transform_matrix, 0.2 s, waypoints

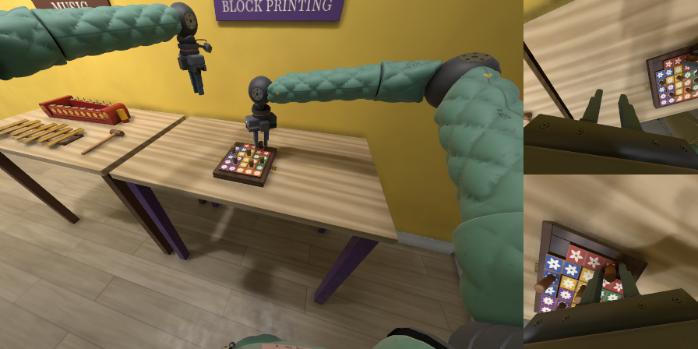R 775 -80 55, 0 0 -100, 23 -97 0, 30. L 916 154 232, 0 0 -100, -81 -58 0, 30. Camera 148 -10 441, 75 -9 -66, -12 -99 0
right matrix: 0.974 0.227 -0.003 0.775 0.227 -0.974 0.004 -0.080 -0.002 -0.004 -1.000 0.055; gripper: 0.030
left matrix: 0.583 -0.812 -0.004 0.916 -0.812 -0.583 -0.001 0.154 -0.002 0.004 -1.000 0.232; gripper: 0.030

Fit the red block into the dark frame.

right matrix: 0.974 0.227 -0.004 0.775 0.227 -0.974 0.005 -0.080 -0.002 -0.006 -1.000 0.058
left matrix: 0.583 -0.812 -0.003 0.916 -0.812 -0.583 -0.001 0.154 -0.001 0.003 -1.000 0.232
